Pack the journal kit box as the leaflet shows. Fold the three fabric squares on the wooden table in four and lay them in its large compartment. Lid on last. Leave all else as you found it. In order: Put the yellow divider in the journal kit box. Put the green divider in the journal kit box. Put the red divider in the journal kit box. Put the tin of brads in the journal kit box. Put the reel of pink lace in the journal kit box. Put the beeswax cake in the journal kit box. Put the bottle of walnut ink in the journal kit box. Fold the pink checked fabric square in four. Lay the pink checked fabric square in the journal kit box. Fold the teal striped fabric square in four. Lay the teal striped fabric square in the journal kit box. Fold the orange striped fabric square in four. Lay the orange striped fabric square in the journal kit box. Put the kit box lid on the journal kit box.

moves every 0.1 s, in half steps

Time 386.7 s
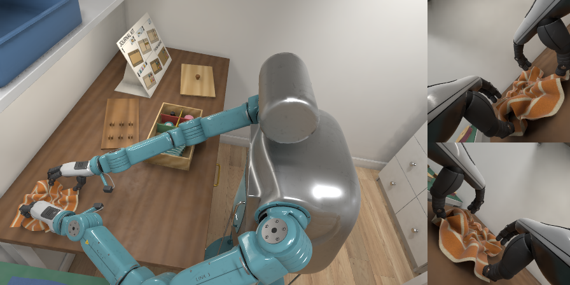C544 R397705389450587494414450490059t515510624i521584625m504584625e502669435 L393706356452587515583550474058t515489624i521415626m504416625e492672298

R514508505t500497500 L515508495
R514508505 L514508496t500504500
R515510508 L514508494t500505500
R515512508t500494500 L514510494t500507500
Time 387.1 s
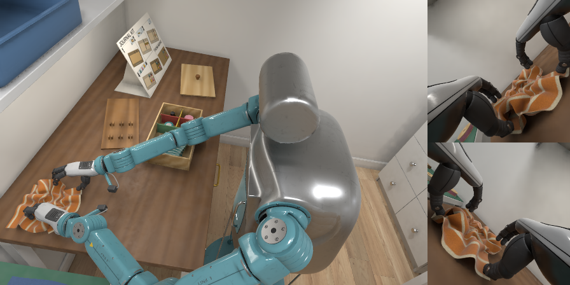C544 R400706390450586494414450491056t516513624i521584625m504584625e503671438 L396706355452587515582550474055t516486624i521415626m504416625e494673295

R516512506 L514512494
R516512506t499492500 L515512495t500509501
R516514506t499490500 L517514494t499510501
R516514506 L517514494t499512500
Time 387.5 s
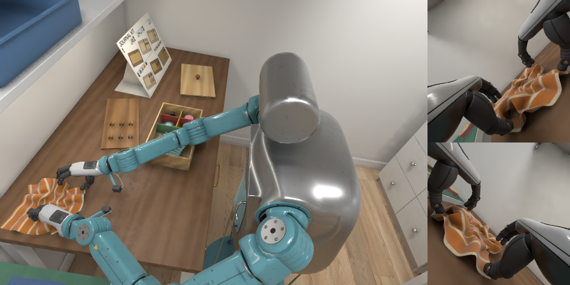C544 R403706391450586494414450490055t515514624i521584625m504584625e505673441 L399706355452586515582550474053t516484625i521415626m504416625e496675293

R515516508t499488500 L515516492t499514500
R516516509t499487500 L515516492t499516500
R517518508t499486500 L517518494t499517499
R517518508t499485499 L518518492t499519499
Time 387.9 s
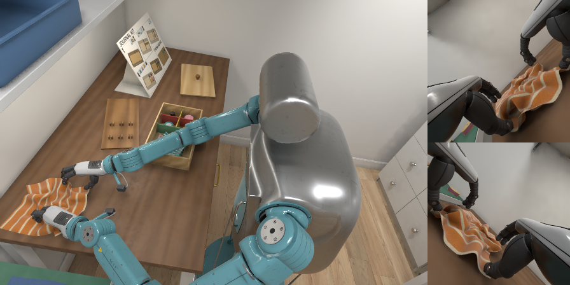C544 R407706392450586494414449491054t516515624i521584625m504584625e507676444 L402706354452586516582551474053t515484624i521415626m504416625e499676291

R517518508t499483499 L518520492t499520499
R517520508t498482499 L518520492t499521499
R517520508t498482500 L518520492t499521499
R513520506t498481500 L512522492t499522498
